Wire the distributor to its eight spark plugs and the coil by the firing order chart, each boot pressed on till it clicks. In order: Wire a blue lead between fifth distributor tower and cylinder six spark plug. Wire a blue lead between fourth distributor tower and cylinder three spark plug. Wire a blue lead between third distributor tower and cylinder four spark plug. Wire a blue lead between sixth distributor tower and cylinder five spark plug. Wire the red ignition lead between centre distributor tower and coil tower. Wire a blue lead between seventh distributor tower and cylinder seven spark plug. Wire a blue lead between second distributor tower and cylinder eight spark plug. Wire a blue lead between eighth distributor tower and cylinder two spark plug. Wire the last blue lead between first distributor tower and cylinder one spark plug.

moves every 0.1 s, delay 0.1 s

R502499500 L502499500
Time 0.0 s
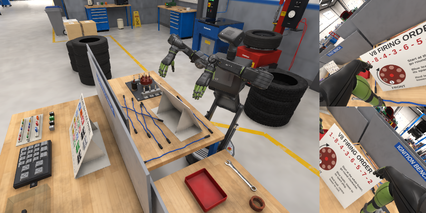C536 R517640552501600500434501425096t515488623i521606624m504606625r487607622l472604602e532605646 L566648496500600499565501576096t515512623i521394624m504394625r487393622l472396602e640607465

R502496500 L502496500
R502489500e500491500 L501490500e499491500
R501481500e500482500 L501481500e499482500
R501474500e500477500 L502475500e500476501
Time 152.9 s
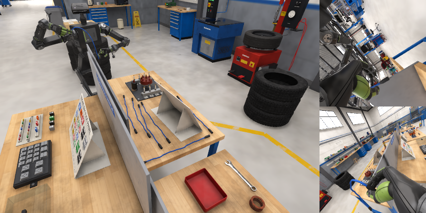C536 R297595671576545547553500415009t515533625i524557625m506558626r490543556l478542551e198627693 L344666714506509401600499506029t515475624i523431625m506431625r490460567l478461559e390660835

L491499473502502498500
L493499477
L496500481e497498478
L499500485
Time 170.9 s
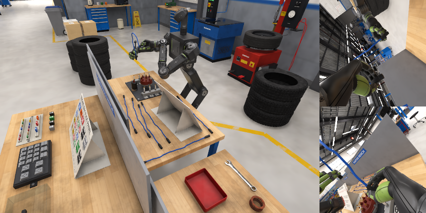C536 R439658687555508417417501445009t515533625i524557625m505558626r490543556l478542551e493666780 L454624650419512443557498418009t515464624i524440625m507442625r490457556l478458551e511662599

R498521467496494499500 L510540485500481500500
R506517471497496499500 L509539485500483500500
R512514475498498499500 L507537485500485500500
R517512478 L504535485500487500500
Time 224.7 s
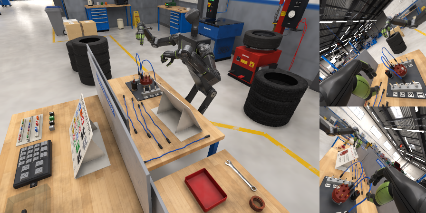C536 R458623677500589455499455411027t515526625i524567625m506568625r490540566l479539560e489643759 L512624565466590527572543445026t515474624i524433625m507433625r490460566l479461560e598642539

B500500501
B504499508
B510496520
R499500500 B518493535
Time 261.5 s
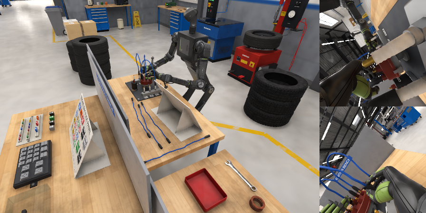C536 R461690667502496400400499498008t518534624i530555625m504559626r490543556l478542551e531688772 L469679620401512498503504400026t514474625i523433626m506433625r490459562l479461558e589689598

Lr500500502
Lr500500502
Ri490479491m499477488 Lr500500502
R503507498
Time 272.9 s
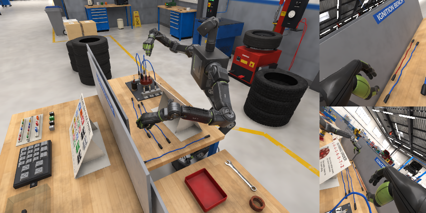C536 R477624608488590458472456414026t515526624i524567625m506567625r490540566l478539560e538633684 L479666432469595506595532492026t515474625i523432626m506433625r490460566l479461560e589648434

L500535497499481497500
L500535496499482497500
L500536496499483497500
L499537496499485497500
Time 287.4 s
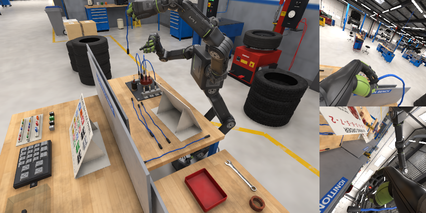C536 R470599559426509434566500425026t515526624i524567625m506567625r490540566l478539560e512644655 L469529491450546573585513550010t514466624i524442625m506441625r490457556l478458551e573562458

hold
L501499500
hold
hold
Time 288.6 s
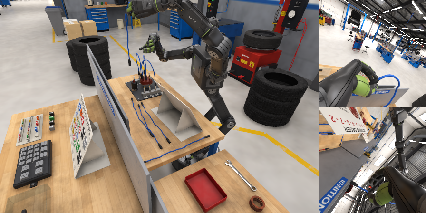C536 R470599558426509434566500425026t515526624i524567625m506567625r490540566l478539560e511643654 L469529492450545574585513551010t514466624i524442625m506441625r490457556l478458551e572562459

hold
hold
hold
hold
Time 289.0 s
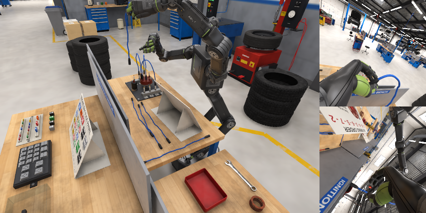C536 R470599558426509434566500425026t515526624i524567625m506567625r490540566l478539560e511643654 L469529492450545574585513551010t514466624i524442625m506441625r490457556l478458551e572562459

hold
hold
Lt503481493
hold
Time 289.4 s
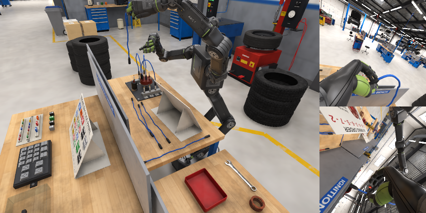C536 R470599558426509434566500425026t515526624i524567625m506567625r490540566l478539560e511643654 L469529492450545574585513551010t514466624i524442625m506441625r490457556l478458551e572562459

hold
hold
hold
hold
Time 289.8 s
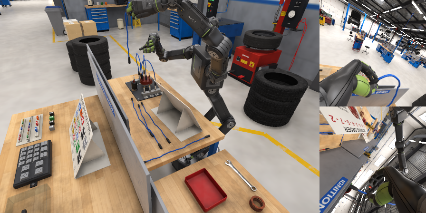C536 R470599558426509434566500425026t515526624i524567625m506567625r490540566l478539560e511643654 L469529492450545574585513551010t515466624i524442625m506441625r490457556l478458551e572562459

hold
hold
hold
hold
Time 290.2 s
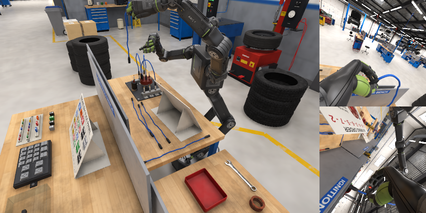C536 R470599558426509434566500425026t515526624i524567625m506567625r490540566l478539560e511643654 L469529492450545574585513551010t515466624i524442625m506441625r490457556l478458551e572562459

hold
hold
hold
hold
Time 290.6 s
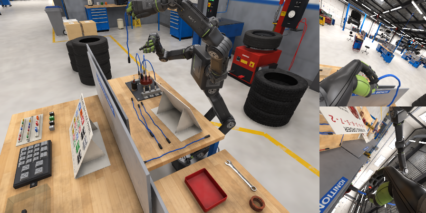C536 R470599558426509434566500425026t515526624i524567625m506567625r490540566l478539560e511643654 L469529492450545574585513551010t515466624i524442625m506441625r490457556l478458551e572562459

hold
hold
hold
hold
hold
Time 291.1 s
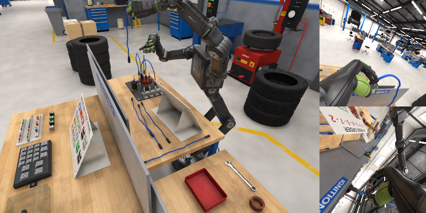C536 R470599558426509434566500425026t515526624i524567625m506567625r490540566l478539560e511643654 L469529492450545574585513551010t515466624i524442625m506441625r490457556l478458551e572562459

R494502493501499501500t500498500i500502500m500502500
R486505484
R479507477502499501500
R476508474503498502500
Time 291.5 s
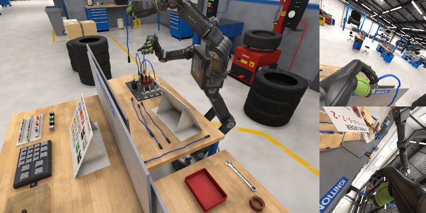C536 R465600554426509433567501426029t514524624i524569625m506569625r490540566l478539560e510644651 L469529492449545574585513551010t515466624i524442625m506441625r490457556l478458551e572562459

R476508474503498502500
R478507476502499501500
R482504481501499501500 L503498501
R486503485
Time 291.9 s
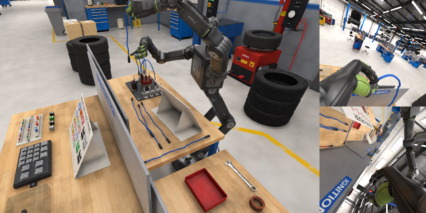C536 R455604543428511432569505428030t514524624i524569625m506569625r490540566l478539560e505642640 L469529492450545574585513551010t515466624i524442625m506441625r490457556l478458551e572562459

R489501488
R491500491
R493500494
R495500496
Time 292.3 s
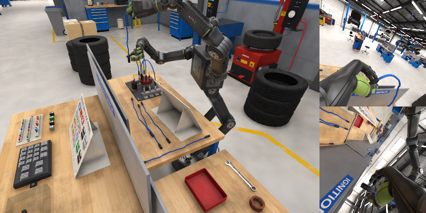C536 R450605538428510432569506428030t514524624i524569625m506569625r490540566l478539560e502641634 L469529492449545574585513551010t515466624i524442625m506441625r490457556l478458551e572562459

R498499498
hold
hold
hold
hold
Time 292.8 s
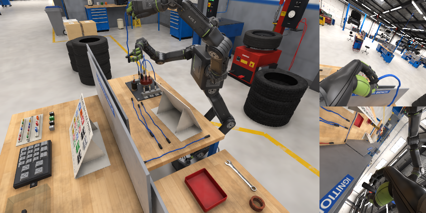C536 R448605536428510432569506428030t514524624i524569625m506569625r490540566l478539560e502641632 L469529492450545574585513551010t515466624i524442625m506441625r490457556l478458551e572562459

hold
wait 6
R501499502t501501500m500499500
R501499503t501505500i500496500m500496500
R500498504m500496500
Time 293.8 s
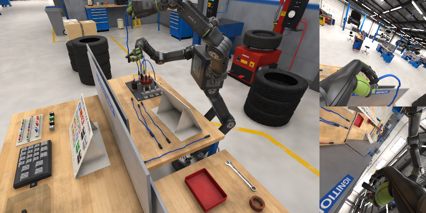C536 R448605537428510432569506428030t515524624i524569625m506569625r490540566l478539560e502641632 L469529492450545574585513551010t515466624i524442625m506441625r490457556l478458551e572562459

Rt500504500i500496500m500496500 Li498511496m500508497
Rt500504500i500496500m500496500
Ri500496500m500496500
Rt500503500i500495500m500496500
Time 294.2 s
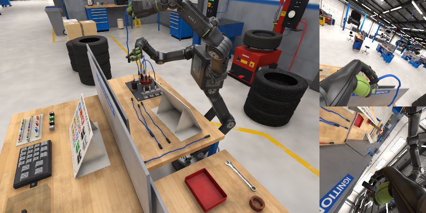C536 R448605537428510432569506428020t515529624i524565625m506564625r490540566l478539560e502640632 L469529492450545574585513551010t515466624i524442625m506440625r490457556l478458551e572562459

Rt500503500i500495500m500495500
Rt500504500i500495500m500495500
Rt500499500i499500500m500495500
Rt500504499i499498499m500499499
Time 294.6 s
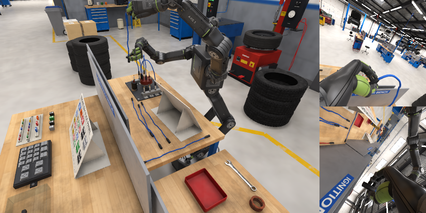C536 R448605537428510432569506428012t515532625i524559626m506558625r490540566l478539560e502640632 L469529492450545574585513551010t515466624i524442625m506440625r490457556l478458551e572562459

Rt501512496i499495498m500497498r500500498l501501498
Rt501519493i499491497m499494496r500500497
Rt502519493i499491497m499492496l501501497
Rt502518494i498490497r500500497
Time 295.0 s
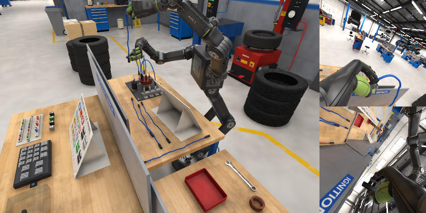C536 R448605537428510432569506428010t515534624i524559625m506558625r490541564l479540558e502640632 L469529492450545574585513551010t515466624i524442625m506440625r490457556l478458551e572562459

Rr500500497l500500498
Rt502517494r500500497l500500498
Ri499490496r500500497l500500498 B499498501
B498492503
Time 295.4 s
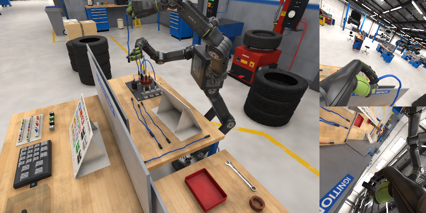C536 R448605537428510432569506428009t515534624i523559626m506558625r490540561l479540555e502640632 L469529492450545574585513551010t515466624i524442625m506440625r490457556l478458551e572562459

Rr500501497l500501498 B496483507
R502499505500500500500 B494474511
B491466514
R501498506r499501499l500501498 B489459516
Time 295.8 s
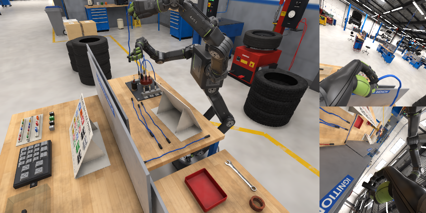C536 R449605539429511431570506429009t515534624i524558625m506558625r490541558l479541553e501641637 L470529493448544573585512552010t515466624i524442625m506440625r490457556l478458551e574561465

B488452519
B488447522
Rr500501499 B487443524
B485439526
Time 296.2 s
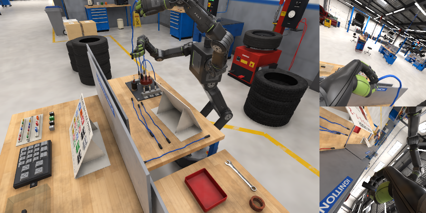C536 R452605552432511427574506433009t515534624i524558625m506558625r490542557l478542551e499640652 L476528508445545570582513556010t515466624i524442625m506440625r490457556l478458551e582561484

B485436527
B484434527
B484434527
B484434527
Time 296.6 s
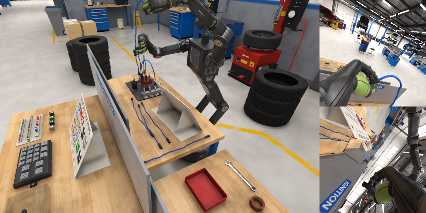C536 R456605570439511421579506439009t515534624i524558625m506558625r490543556l478542551e494640672 L483529528439545565576513563010t515466624i524442625m506440625r490457556l478458551e590561511

B485436526
B486440525
B487444523
B488449521
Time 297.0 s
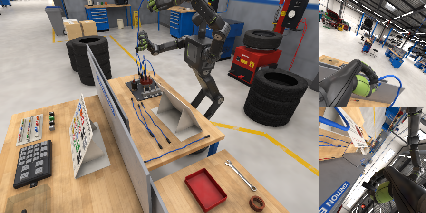C536 R457605588445511417584506446009t515534624i524558625m506558625r490543556l478542551e488640692 L488528548434545560571513569010t515466624i524442625m506440625r490457556l478458551e596562539

B489455518
B490461516
B492469513
B494477510
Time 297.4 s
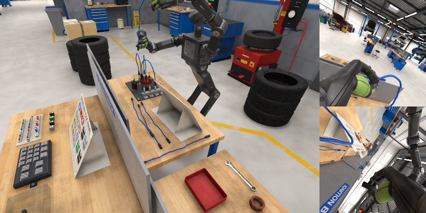C536 R457605600450511414587506451009t515534624i524558625m506558625r490543556l478542551e482640706 L490529563431545556567513573010t515466624i524442625m506440625r490457556l478458551e599562560

B496486506
B498494503
hold
hold
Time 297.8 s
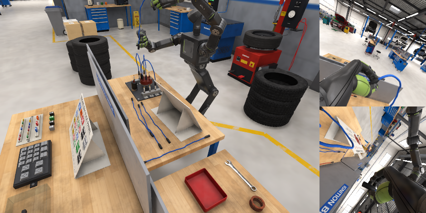C536 R457605605452511413588506453009t515534624i524558625m506558625r490543556l478542551e480640711 L491528568429545555566513574010t515466624i524442625m506440625r490457556l478458551e600562567

hold
hold
Rt503517494i498489496
hold
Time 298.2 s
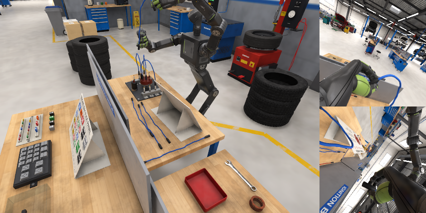C536 R458605603452511413588506453009t515534624i524558625m506558625r490543556l478542551e480640711 L492529566429545555566513574010t515466624i524442625m506440625r490457556l478458551e600562567

hold
hold
hold
hold
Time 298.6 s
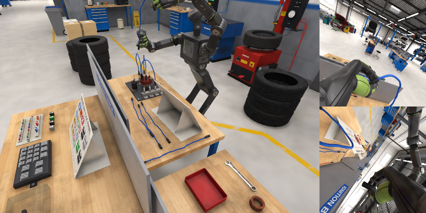C536 R458605604452511413588506453009t515534624i524558625m506557625r490543556l478542551e480640711 L492529567429545555566513574010t515466624i524442625m506440625r490457556l478458551e600562567

R509503502 L504511502
R518508503500501500500 L507524502501501501500
R524511503 L509534501502501501500
R526512502499501500500 L510540500503501501500
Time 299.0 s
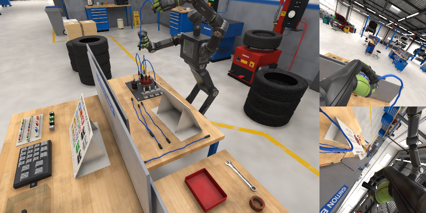C536 R461607604452511413588506452009t516534624i524558625m506557625r490543556l478542551e481642712 L493534567429544555566513574010t515466624i524442625m506440625r490457556l478458551e604564564

R528515502499501499500 L511546500503501501500
R530516503 L511550500503501501500
R533517503499501500500 L511552501502501501500
R535518503499502500500 L512552502502502501500
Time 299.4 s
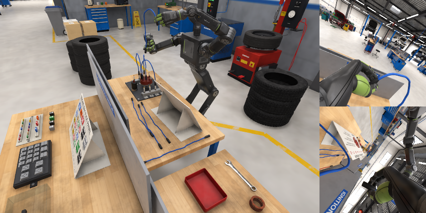C536 R473613605451511414587505451009t516534624i524558625m506557625r490543556l478542551e482648717 L497553566429541558566511574010t515466624i524442625m506440626r490457556l478458551e615574556

R535518503 L512552502503502501500
R535518503500501499500 L512552501503501501500
R534518504499502499500 L512553501502501501500
R531519505 L511553501502501501500
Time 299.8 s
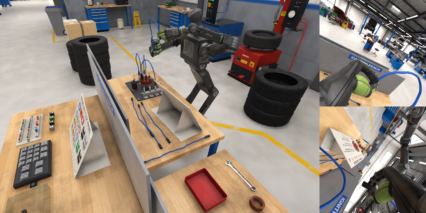C536 R488621606449510415586504449009t516534624i524558625m506557624r490543556l478542551e485655719 L502576566429537561567509573010t515466624i524442625m506440626r490457556l478458551e625587551

R526519506500501499500 L511552501503501501500
R521518507500501499500t501518494i498490497m500492497 L512552501503501501500
R514518510499502500500 L512553501502501501500
R507519512499502500500 L512553501502501501500
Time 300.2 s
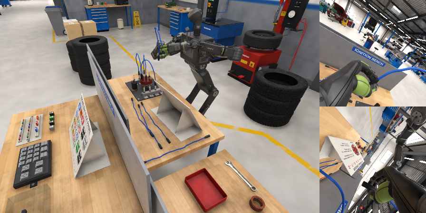C536 R500630608447510416585503447009t516534624i524559625m506557625r490543556l478542551e490664719 L507599565429533563568508573010t515466624i524442625m506440626r490457556l478458551e632603547

R499519515499502499500 L511552501502501501500
R492519517 L511552501502501501500
R484519519499501500500e505499534 L511552501503501501500e513536507
R478519520499502499500e503493537 L509550502503501501500
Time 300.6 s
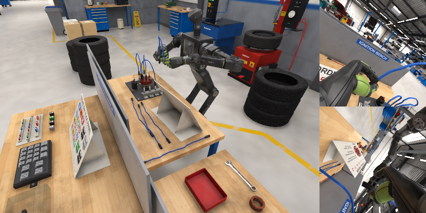C536 R500638613445509417583501445009t516534624i524558626m506557625r490543556l478542551e496670728 L511622565430529565569507572010t515466624i524442625m506440626r490457556l478458551e637623548

R479516518 L505541504502501501500t504482494m499510496
R483512515 L500530506501501501500
R485510513500501500500 L498525506502501501500
R487509511 L497521506
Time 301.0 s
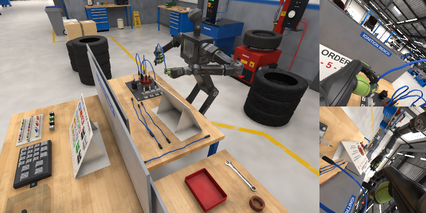C536 R492645620444509418582500443009t516534624i524558626m506557625r490543556l478542551e497667742 L514638566430525567570505571010t515466624i524442625m506441626r490457556l478458551e640628549

R491506508 L497514505501500500500
R494504507e501497505 L496509505501500500500t502481493m500508496e495512499
R495503506499501500500e500495508 L496508506501500501500e498525501
R496503506e500493508 L494507510e495527500
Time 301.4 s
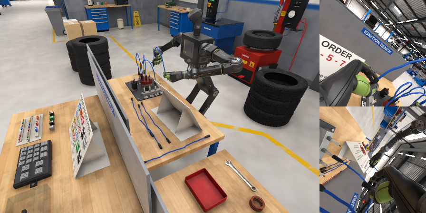C536 R487649624443509419582500442009t516534624i524558626m506557625r490543556l478542551e497664747 L512647567430523568570504571010t516466624i524442625m506441625r490457556l478458551e637622547

R495503506e500493507 L493510513501503501500e491520499
R494504505 L493510511501502500500
R494504505 L495509507501501500500
R495503506 L497508505501500500500
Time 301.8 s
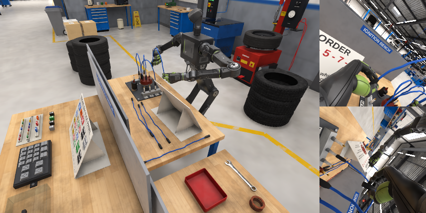C536 R484651626442509419581499442009t516534624i524558626m506557625r490543556l478542551e497662751 L510650570431521569571504570010t516466624i524442625m506441625r490457556l478458551e634630547

R495504507 L496508507501500501500
R490507510499501499500 L489513512502501501500
R485511514 L482520518503501501500
R480514516 L476524522504501502500
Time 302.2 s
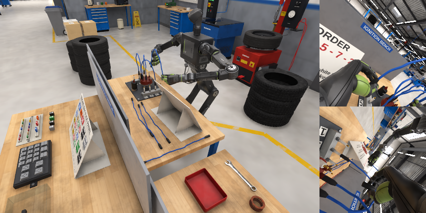C536 R481653629441509419581499441009t515534624i524558626m506557625r490543556l478542551e498659754 L507655572431518570572503570010t516466624i524442625m506441625r490457556l478458551e631635547

R477515518499501500500 L473527525505502502500t501481493
R476516518498502500500 L471529528505502502500
R478515516 L471527529504501502500
R480514512499501500500 L472523528504501502500
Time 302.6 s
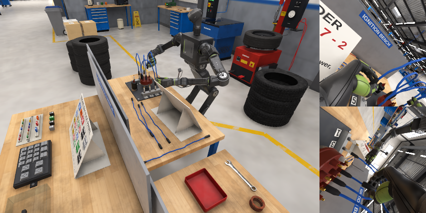C536 R471661636440509421579497439009t515534624i524558626m506557625r490543556l478542551e503663758 L495666582433511573574500568010t515466624i524442625m506441625r490457556l478458551e618651548

R482511508 L475518525503501502500
R485510505500501499500 L479514523502501501500
R489507503 L484507518
R492505501500501500500 L489503514
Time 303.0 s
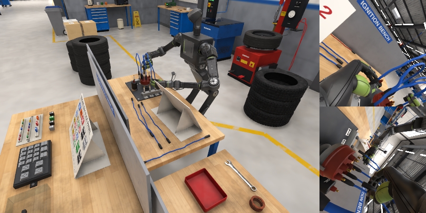C536 R463666639439508421579497439009t515534624i524558626m506557625r490543556l478542551e507668757 L485674592434506575575499566010t515466624i524442625m506441625r490457556l478458551e605663554

R495502499 L493501509
R497501498 L496500505
Rt503519494m499491496 L499499503
hold
